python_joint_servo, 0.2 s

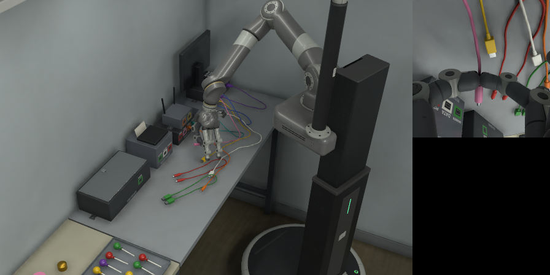R joints 22 70 56 120 -99 43 -91, 449 269 79, 0 25 -97, -99 14 4, 0, tips 0 -14 157, 30 96 176, 0 7 160, -30 97 176. Torso joints 898. Base. Camera -971 1521 1523, 60 -54 -60, -66 -75 1
arm.servo_j([0.381, 1.230, 0.974, 2.092, -1.736, 0.749, -1.593])
arm.gripper.move(0.000)
arm.move_thumb(0.000, -0.014, 0.157)
arm.move_index(0.030, 0.096, 0.176)
arm.move_middle(0.000, 0.007, 0.160)
arm.move_ring(-0.030, 0.097, 0.176)
torso.move(0.898)
base.move(0.000, 0.000, 0.000)

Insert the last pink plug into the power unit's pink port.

arm.servo_j([0.394, 1.211, 0.962, 2.080, -1.829, 0.794, -1.268])
arm.move_thumb(0.000, -0.010, 0.155)
arm.move_index(0.030, 0.095, 0.176)
arm.move_middle(0.000, 0.000, 0.155)
